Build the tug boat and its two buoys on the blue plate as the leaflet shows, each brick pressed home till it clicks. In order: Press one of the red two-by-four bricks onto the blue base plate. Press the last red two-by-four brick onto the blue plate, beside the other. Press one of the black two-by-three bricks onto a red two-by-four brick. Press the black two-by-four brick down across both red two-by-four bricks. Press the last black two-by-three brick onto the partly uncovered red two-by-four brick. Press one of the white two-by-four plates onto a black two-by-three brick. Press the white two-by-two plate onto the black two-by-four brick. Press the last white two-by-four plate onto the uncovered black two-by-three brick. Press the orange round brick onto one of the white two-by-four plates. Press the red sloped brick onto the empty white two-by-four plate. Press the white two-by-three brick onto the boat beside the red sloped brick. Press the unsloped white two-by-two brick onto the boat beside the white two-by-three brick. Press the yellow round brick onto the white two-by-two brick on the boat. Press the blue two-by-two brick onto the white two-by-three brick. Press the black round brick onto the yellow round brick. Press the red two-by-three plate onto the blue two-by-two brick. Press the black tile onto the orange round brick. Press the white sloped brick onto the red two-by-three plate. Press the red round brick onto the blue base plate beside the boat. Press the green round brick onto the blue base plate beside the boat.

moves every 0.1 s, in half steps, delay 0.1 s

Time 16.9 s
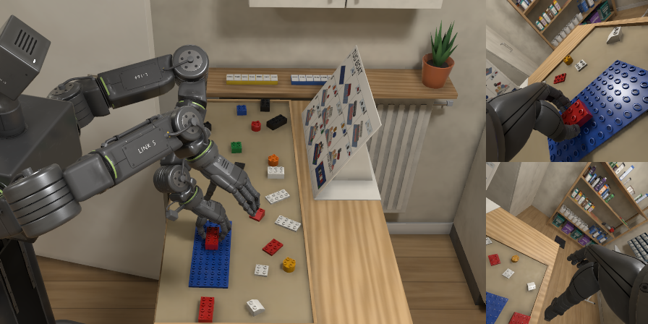C540 R497713472500600500597500476081t513490603i518589604m503590605r489590602l476588586e424665420 L484785516500600500400500504027t513482604i519442605m505442605r491464547l482465543e468700580

L497506499
hold
L498504501
Le502498495
hold
hold
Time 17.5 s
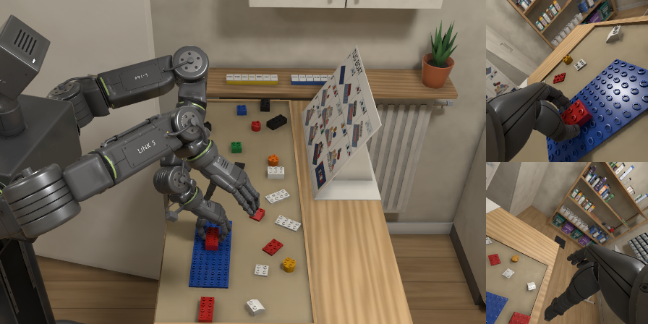C540 R497713472500600500597500476081t513490603i518589604m503590605r489590602l476588586e424665420 L484786516500600500400500504027t513482604i519442605m505442605r491464547l482465543e468700580

hold
L497508499t501477493i499511497m500511496r500500501
L497512499t502468488i499516496m500515494
L497518499t502467487i499516495
L498522501i498517495m499515494r500500499
L498526501
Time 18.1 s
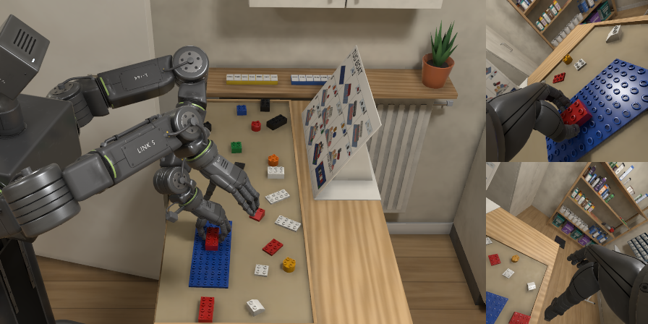C540 R497713472500600500597500476081t513490603i518589604m503590605r489590602l476588586e424665420 L484787516500600500400500503025t513481604i520443605m505443604r491464548l482465543e468700580

L498526501
R500500500 L498522501t504468487
hold
hold
L498512501t503474492i499513496m501511496
L496502502t501491498i500504499m500504499
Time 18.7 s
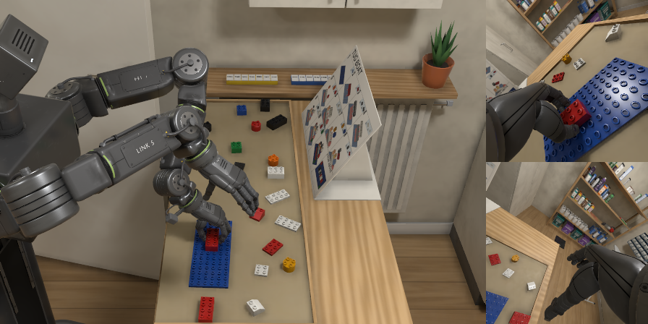C540 R497713472500600500597500476081t513490603i518589604m503590605r489590602l476588586e424665420 L484788516501600500400501504025t512481604i519443605m504443604r491464547l482465543e469701579

L496500502t500501500i500499500m500499500
L496498502i500499500m499499500
L496496502t500501500i500498500m500498500
L496490500t500501500i500497500m500498500
L496472497t500505500i500494501m500494501r500501501l500500501e496478497
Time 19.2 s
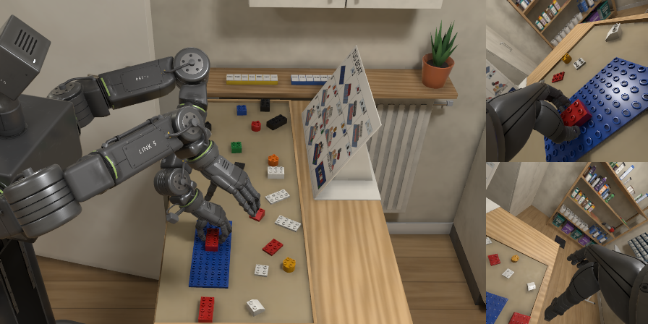C540 R497713472500600500597500476081t513490603i518589604m503590605r489590602l476588586e424665420 L484788516500600500400500504030t512484604i520441605m504441604r491464547l482465543e468701580

L498452488t500510500i500489500m500489501r500502503l501502502
L499442458t500508500i500491500m501491501r500501505l501502504
L496444423t500504500l500501503
L497460389m501498500r500500502l500500502e523478396
L495476368r500500502l500500501e522474367
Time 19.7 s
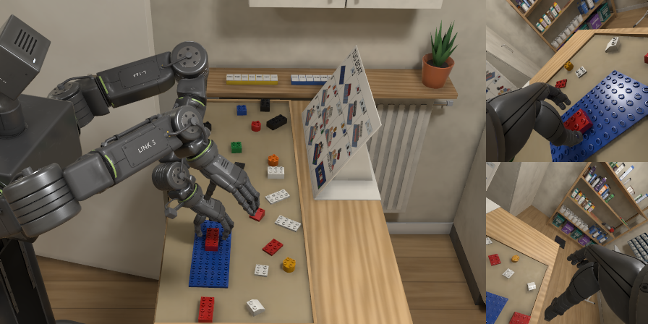C540 R497713472500600500597500476081t513490603i518589604m503590605r489590602l476588586e424665420 L484779512500600500400500503049t512492604i520430605m505430605r491466551l482467546e469696576

L495488359l500500501e513478347
L494494357r500500502l500500501e504490351
L494498357r500500502l501500501e498508361
L493500360l501500501e493522373
L494508370l501500501e489530387
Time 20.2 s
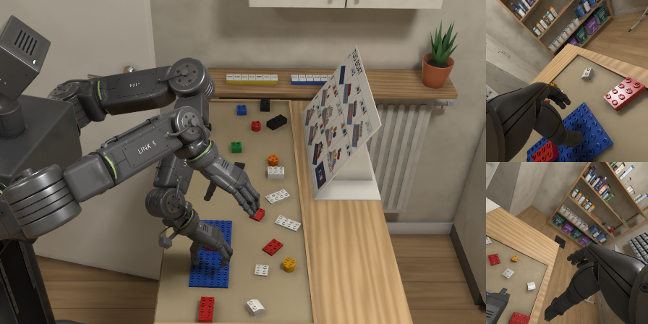C540 R497713471500600500597500476081t513490603i518589604m503590605r489590602l476588586e424665420 L484777484500600501400500503050t512492604i520430605m505430605r491466554l482467548e471692548

L496518387r500500501l500500502
L496530423
L498536456
L499528485
hold
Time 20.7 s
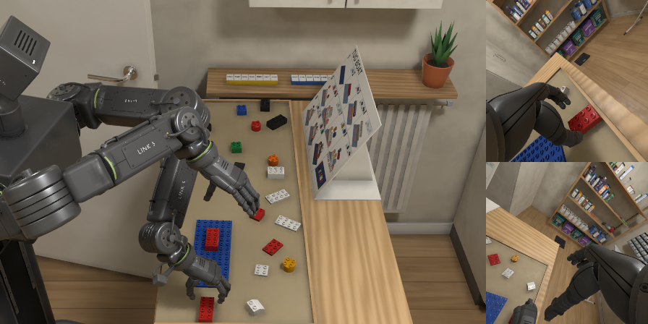C540 R497713471500600500597500476081t513490603i518589604m503590605r489590602l476588586e424665420 L483781463499600501400499503050t512492604i520430605m505430605r491466555l482467550e469699529

hold
hold
L498500501
hold
hold
hold
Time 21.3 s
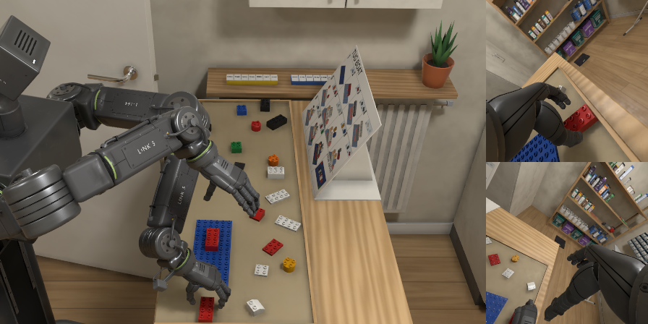C540 R497713471500600500597500476081t513490603i518589604m503590605r489590602l476588586e424665420 L484783462500600500400500504050t512492604i520430605m505430605r491466555l482467550e469701529

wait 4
L499498503
hold
hold
L498518501t501494500i500505500m500505500
L498534501
L496536502i500505500m500505500
L498526501t500496500i500505500m500505500
Lt500496500i500505500m500505500
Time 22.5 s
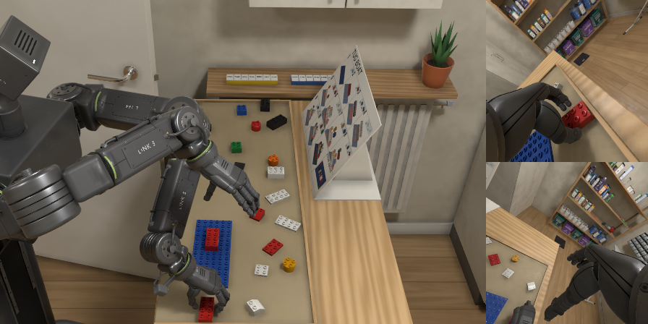C540 R497713471500600500597500476081t513490603i518589604m503590605r489590602l476588586e424665420 L484787462500600500400500504039t513487604i520435605m505435605r491466555l482467550e469704528

Lt500496500i500504500m500505500
Lt500497500i500504500m500505500
Lt500496500i500504500m500505500
Lt499500500i500504500m500505500
L499496503i501500500m500501500
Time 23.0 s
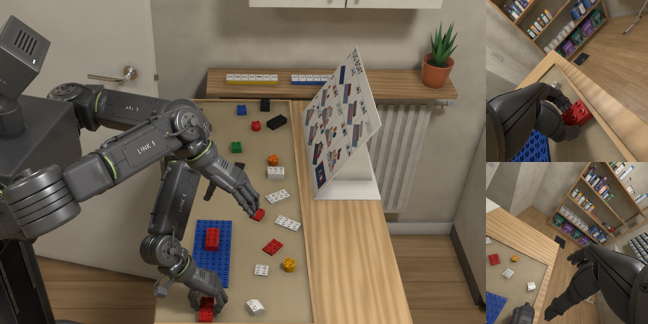C540 R497713471500600500597500476081t513490603i518589604m503590605r489590602l476588586e424665420 L484788462500600500400500504029t513483604i520441605m505442605r491466555l482467550e469705528

L499486503t500494499i500502499m500502499r500500499l500500499e498490496
L498472501499498498500t501486498i499504499m500504498r500500497l501500498e497478499
L500452500t502484497i499506499m500506498
L500440500m500507498l501500498
L502440499t501485497i499509498m500509497r500500498l501500498
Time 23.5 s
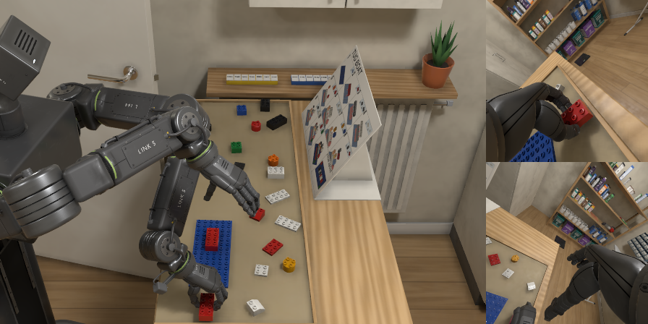C540 R497713471500600500597500476081t513490603i518589604m503590605r489590602l476588586e424665420 L484784462500600500400500503027t513481604i520442605m505442605r491466553l483467548e469702528

L502450499r500500498
L500468500r500500498l500500498
Lr500500498l500500498
hold
Li500507498r500500498l500500498
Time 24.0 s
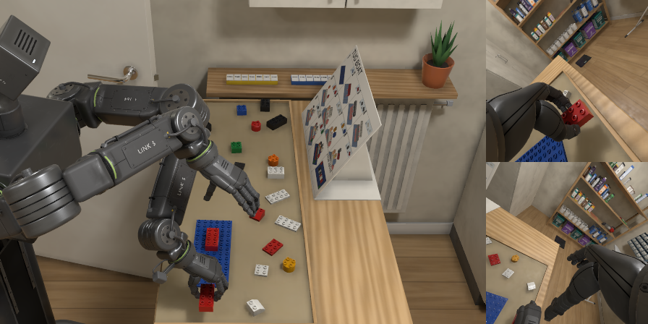C540 R497713471500600500597500476081t513490603i518589604m503590605r489590602l476588586e424665420 L484776462500600500400500503027t513482605i519443605m506443605r492466550l482467545e469697530

L498498501
hold
B499504500
Lr500499499l500499499 B496514499
B492529499
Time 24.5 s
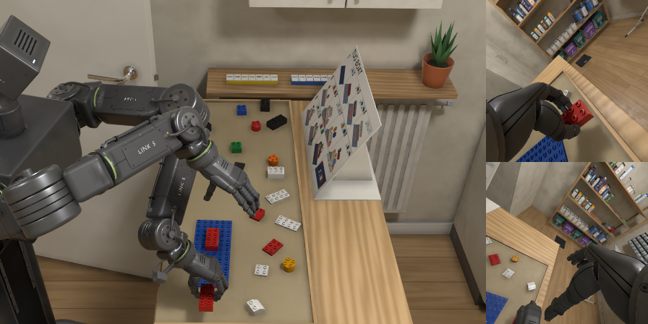C540 R497713472500600500597500476081t513490603i518589604m503590605r489590602l476588586e424665420 L484776463500600500400500503027t513482605i520443605m506443605r492466549l482467544e469697530

B488543499
B485553499
B484557498
Lt501484496r500499499l500499500 B485555498
B487547498
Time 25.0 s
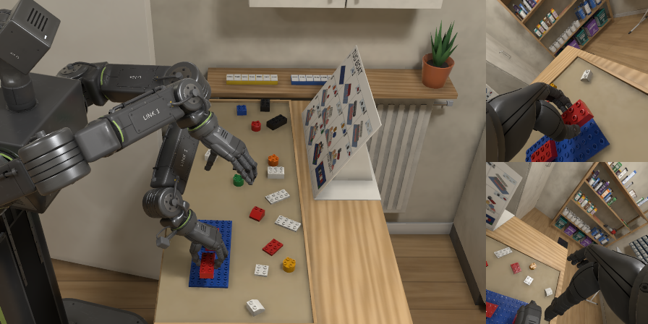C540 R496712498500600500597500476081t513490603i518589604m503590605r489590602l476588586e423664443 L483776489500600499400501503027t513482605i520443605m506443605r492465548l482466543e468697553

B490535499
B494520500
hold
hold
hold
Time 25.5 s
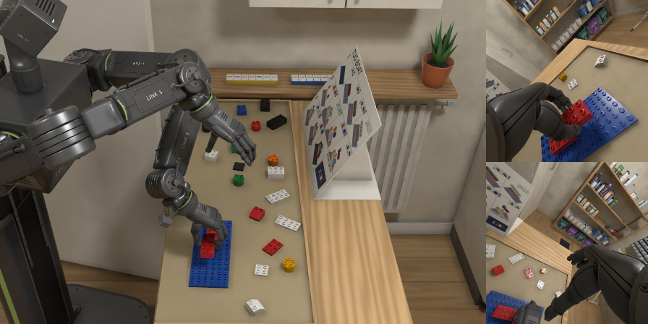C540 R496713511500600500597500475081t513490603i518589604m503590605r489590602l476588586e422665458 L483776501500600499400500503027t513482605i520443605m506443605r492464547l482465543e468697568

hold
hold
hold
hold
hold
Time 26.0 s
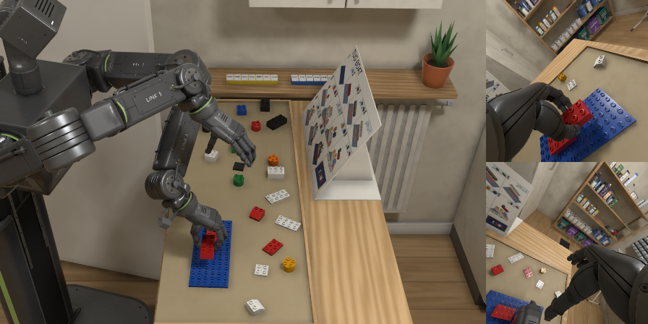C540 R496713510500600500597500475081t513490603i518589604m503590605r489590602l476588586e422665458 L483776501500600500400500503027t513482605i520443605m506443605r492464547l482465543e468697568

hold
hold
hold
L503506501500498500500
L507516501
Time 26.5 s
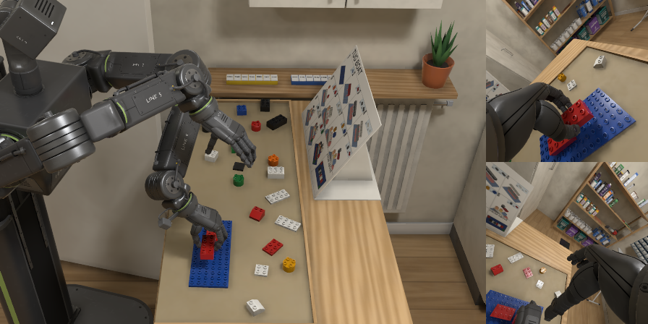C540 R496713510500600500597500475081t513490603i518589604m503590605r489590602l476588586e422665458 L483776500500600500400500503027t513482605i520443605m506443605r492464547l482465543e468697568

L507526501
L503530501500498500500
L500522500t502484496r499499500
hold
L498504501
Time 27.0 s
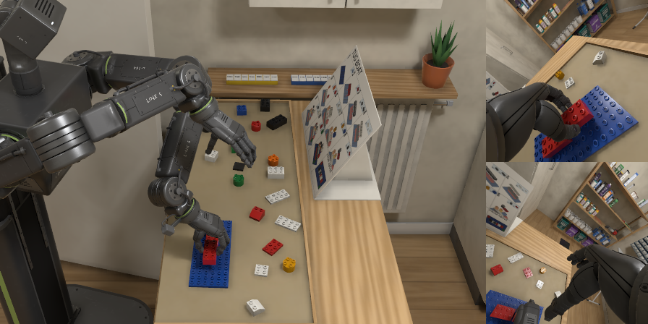C540 R496713509500600500597500475081t513490603i518589604m503590605r489590602l476588586e422665458 L484781500500600500400500502027t513482604i520443605m506443605r491464547l482465543e468700567

hold
hold
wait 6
L498506501500502500500
L498512501500504500500
L498518505
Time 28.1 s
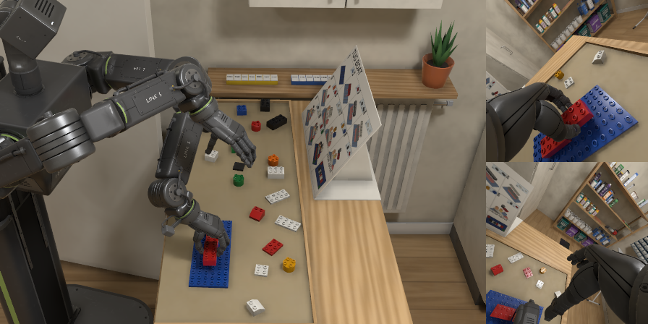C540 R496713510500600500597500475081t513490603i518589604m503590605r489590602l476588586e422665458 L484781500500600500400500502027t514482604i520442605m506443605r491464547l482465543e468701567

L499518507
L500516509
L498512505
L497510504
L496508502
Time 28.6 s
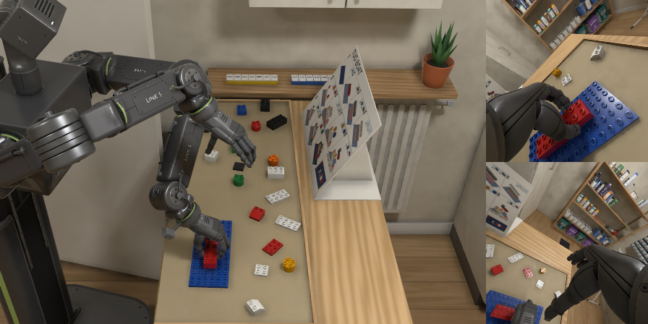C540 R496713510500600500597500475081t513490603i518589604m503590605r489590602l476588586e422665458 L484785501500600500400500504027t514482604i520442605m506443605r491464547l482465543e469703567

L498508501
L498506501
hold
hold
hold
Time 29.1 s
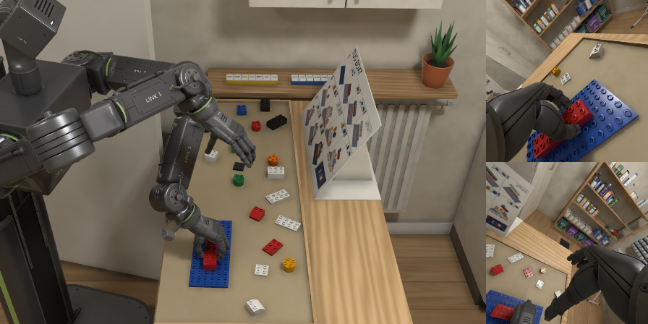C540 R496713510500600500597500475081t513490603i518589604m503590605r489590602l476588586e422665458 L484786501500600500400500504027t514482604i520443605m506443605r491464547l482465543e469704567

L498508501t502476492i498511497m499511496
L498512501t503467487i498515496m499516494
L498518501i498516495
L499522503t504467487i498517495m499517493e498510492
L499526503
L501526502
L499522503
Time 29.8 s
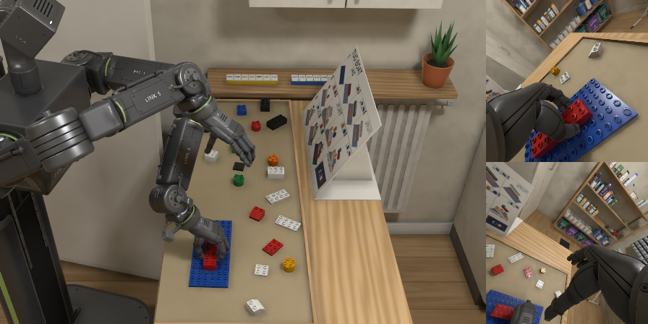C540 R495713510500600500597500475081t513490603i518589604m503590605r489590602l476588586e422665458 L484787501501600500400501504025t514481604i520443605m506443605r491464547l482465543e469705567

hold
hold
L498512501t501482496i499508498m499508498
L498502501t499500500i500501500m500501500
L498500501t500501500i500499500m500499500
L499498503t500501500i500498500m500499500
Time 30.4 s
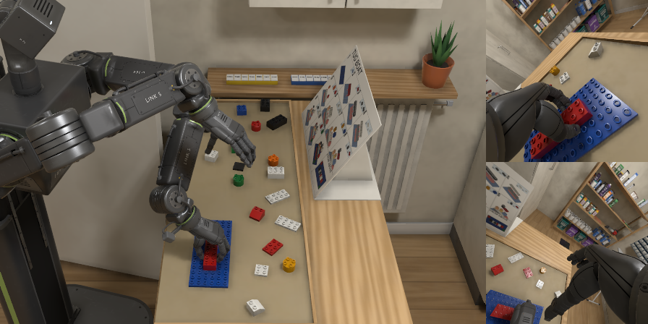C540 R496713510500600500597500475081t513490603i518589604m503590605r489590602l476588586e422665458 L484788501500600500400500504028t513483604i520442605m506442605r491464547l482465543e468705566

L496496502t500501500i500497500m500498500
L497490504t500502500i500497500m500498500
L498472505t500507499i500491500m500491500r500502502l500500501
L502454512t500509500i500490500m500489500r500501502l501502505
L507444539t500507500r500502505l500501503e507456544
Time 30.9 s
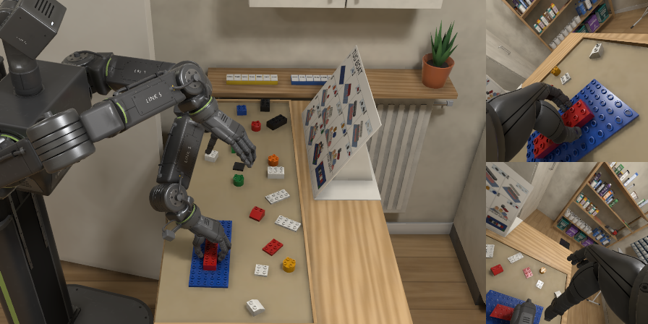C540 R496713509500600500597500475081t513490603i518589604m503590605r489590602l476588586e422665458 L484785501500600500400500504039t513488604i520435605m506436605r491465548l481465544e469704567

L512448571t500503500r500500504e511454569
L517464604r500500502l500500501e514456596
L521480624r500500502e512470611
L524494634l500500502e508478620
L525502636t499500500l501500501e502484625
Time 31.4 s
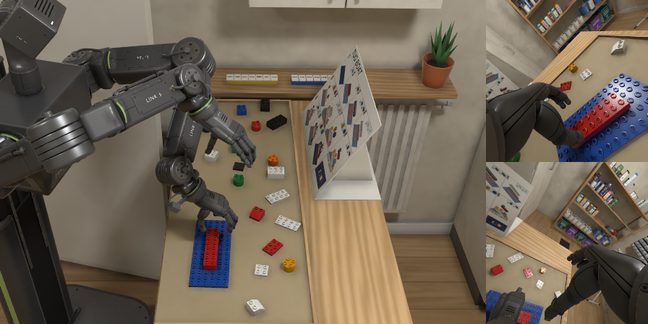C540 R496713510500600500597500475081t513490603i518589604m503590605r489590602l476588586e422665458 L487777518501600500400501504050t513492604i520430605m506429605r491466553l481467547e471695581

L523506637r500500502l501500501e494492624
L522506635l501500501e486492626
L520506631l500500501e480512632
L521506624l500500501e473524631
L517506604e471534618
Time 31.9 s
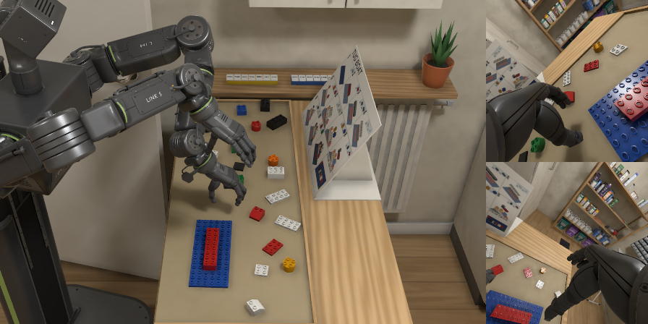C540 R496713510500600500597500475081t513490603i518589604m503590605r489590602l476588586e422665458 L492778545500600499400500504050t512492604i520430605m506429605r491466555l482467549e469693607

L514504580e472534591
L508502550e480526562
hold
hold
hold
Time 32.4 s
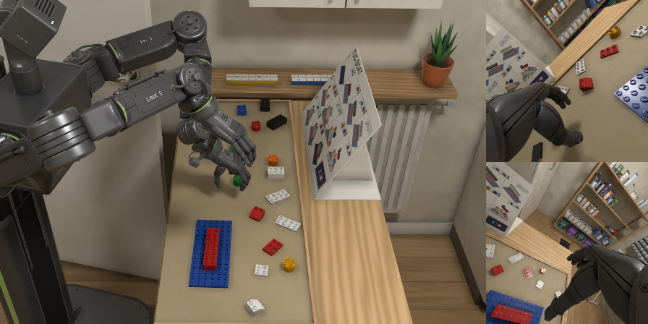C540 R496713510500600500597500475081t513490603i518589604m503590605r489590602l476588586e422665458 L495779558500600500400500504050t512492604i520430605m506429605r491466555l482467549e464699625

hold
hold
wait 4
B501496500
B504484500
L497498495 B508468500
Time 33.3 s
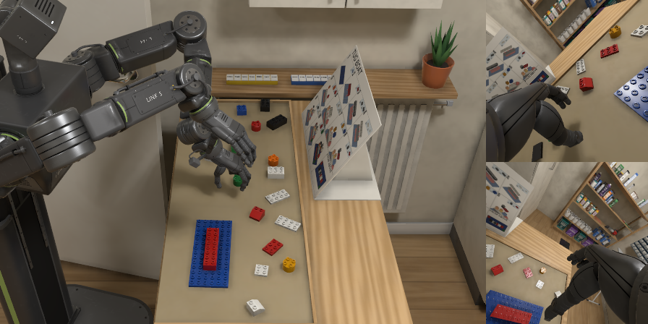C540 R496713510500600500597500475081t513490603i518589604m503590605r489590602l476588586e422665458 L495779558500600500400500504050t512492604i520430605m506429605r491466555l482467549e464699625

B511458500
B512458500
B509468500
L498500510 B504484500
hold
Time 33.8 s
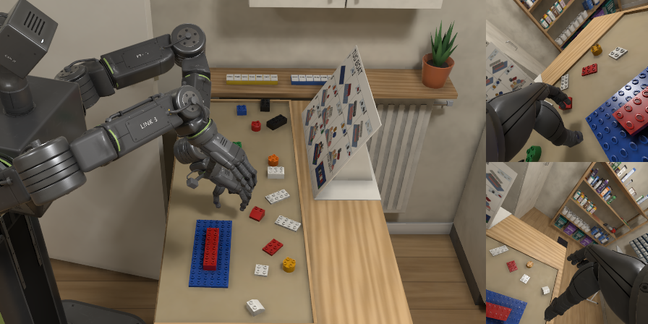C540 R496713488500600501597501475081t513490603i518589604m503590605r489590602l476588586e422665439 L495779537500600501400500504050t512492604i520430605m506429605r491466555l482467549e465699606

hold
hold
hold
hold
hold
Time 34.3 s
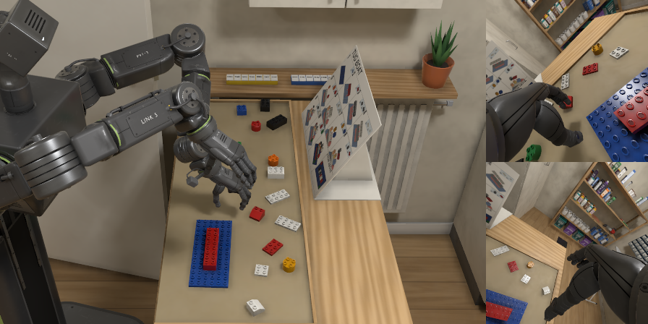C540 R496713491500600500597500475081t513490603i518589604m503590605r489590602l476588586e422665438 L495779539500600500400500504050t512492604i520430605m506429605r491466555l482467549e464699606

hold
hold
hold
hold
hold
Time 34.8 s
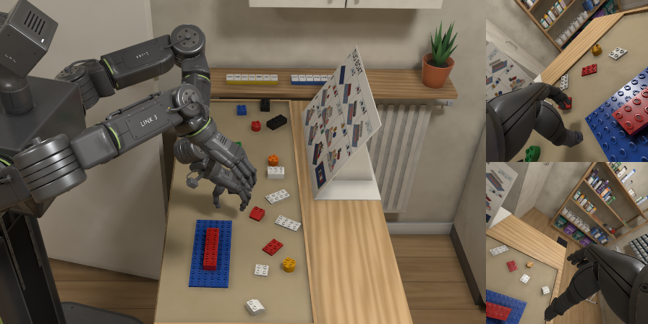C540 R496713490500600500597500475081t513490603i518589604m503590605r489590602l476588586e422665438 L495779538500600500400500504050t512492604i520430605m506429605r491466555l482467549e464699606

hold
L509490513
L525484530e483506533
L549484556e469526563
L568490580e460538575
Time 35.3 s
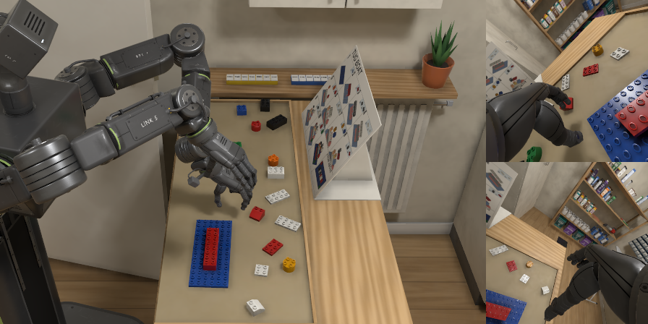C540 R496713490500600500597500475081t513490603i518589604m503590605r489590602l476588586e422665438 L497778540500600500400500504050t512492604i520430605m506429605r491466555l482467549e463699608

L583496599e455532575
L590498609e458528562
L592498612e460524554
L589498616
L587498617
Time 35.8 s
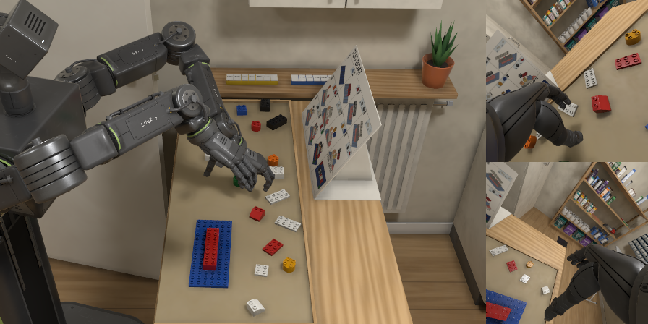C540 R496713490500600500597500475081t513490603i518589604m503590605r489590602l476588586e422665438 L513777558499600500400499504050t512492604i520430605m506429605r491466555l482467549e455705621

L585498621
L581498622
L578496624e489502510
L572496627e496502505
L569494629e502506499
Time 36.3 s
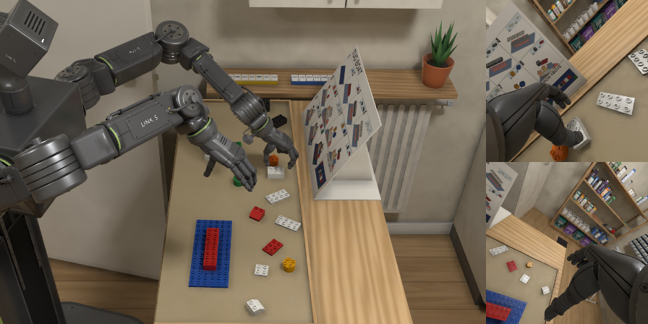C540 R496713490500600500597500475081t513490603i518589604m503590605r489590602l476588586e422665438 L530778583499600500400499504050t512492604i520430605m506429605r491466555l482467549e450707627

L562496633e503508496
L556496635
L545496639
L535496642
L520496643
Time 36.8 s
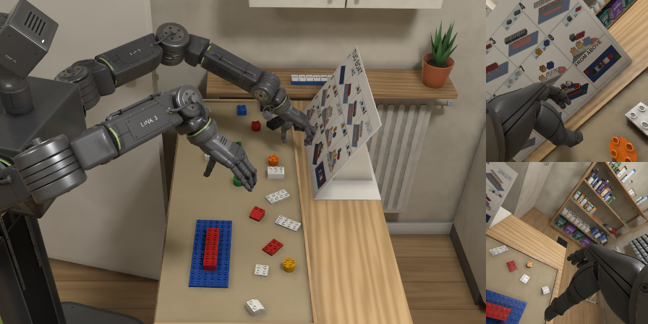C540 R496713490500600500597500475081t513490603i518589604m503590605r489590602l476588586e422665438 L543777610499600499400499504050t512492604i520430605m506429605r491466555l482467549e450709627

L504498644
L487498644
L471498641
L451498636
L434496629502502499500
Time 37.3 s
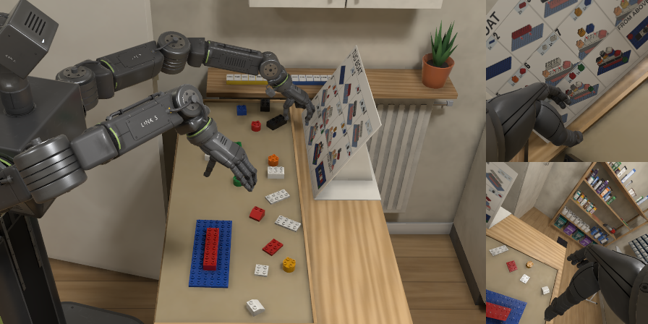C540 R496713490500600500597500475081t513490603i518589604m503590605r489590602l476588586e422665438 L545777640500600499400500504050t512492604i520430605m506429605r491466555l482467549e450716627

L417496619
L407498611e443498543
L405504596e441496544
L412514579e449500536
L434526552e471508522
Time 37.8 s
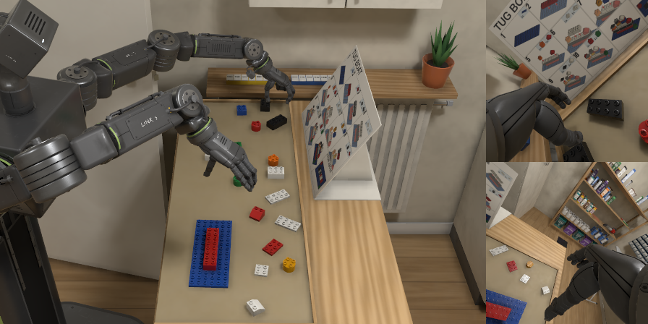C540 R496713490500600500597500475081t513490603i518589604m503590605r489590602l476588586e422665438 L529777664500600500400500504050t512492604i520430605m506429605r491466555l482467549e441717635

L461534529
L481526512
hold
hold
hold
